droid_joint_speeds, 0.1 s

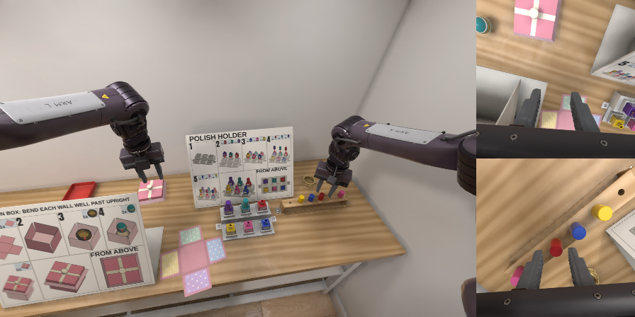R joints 97 48 -124 68 -65 15 -33, 555 -406 99, 0 0 -100, 57 82 0, 34. L joints 110 22 -127 67 -70 28 144, 610 205 214, 0 0 -100, 17 -99 0, 40. Torso joints 780. Base. Camera 140 -13 697, 73 -10 -68, -14 -99 0

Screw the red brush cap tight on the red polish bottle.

[-0.12, -0.04, 0.01, -0.07, 0.10, -0.01, 0.01, 0.69, 0.00, 0.00, 0.00, -0.01, 0.00, 0.00, 0.00, 0.64, 0.000, 0.000, 0.000, 0.00]
